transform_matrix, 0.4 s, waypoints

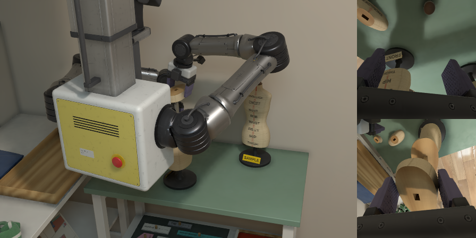R 411 -2 398, 3 19 -98, -11 -98 -19, 65. L 539 119 189, -6 -8 -99, 81 -59 0, 94. Base. Camera -1025 -772 1126, 78 42 -46, 46 -89 -4
right matrix: 0.994 -0.105 0.026 0.411 -0.108 -0.976 0.190 -0.002 0.005 -0.192 -0.981 0.398; gripper: 0.065
left matrix: 0.590 0.805 -0.063 0.539 0.801 -0.593 -0.078 0.119 -0.100 -0.004 -0.995 0.189; gripper: 0.094
base: 0.000 0.000 0.000

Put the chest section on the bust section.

right matrix: 0.994 -0.107 -0.007 0.412 -0.104 -0.977 0.187 -0.002 -0.027 -0.185 -0.982 0.352; gripper: 0.063
